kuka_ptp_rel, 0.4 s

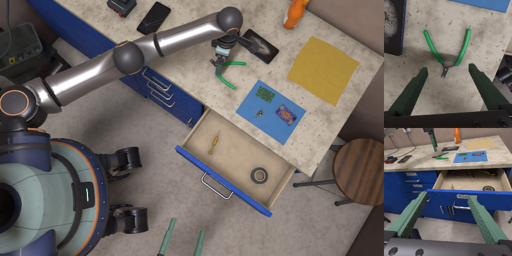R joints 7 26 9 130 -99 81 -15, 406 -137 252, 43 82 -38, 80 -54 -26, 80. L joints 78 25 -35 35 42 -104 149, 606 367 202, 4 -1 -100, -48 -88 -1, 80. Torso joints 246. Camera 439 -12 1061, 3 19 -98, 99 -16 0

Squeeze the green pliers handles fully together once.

L: PTP_REL {A1 -4.37, A2 -1.21, A3 0.38, A4 -0.89, A5 -0.66, A6 4.86, A7 -0.24}
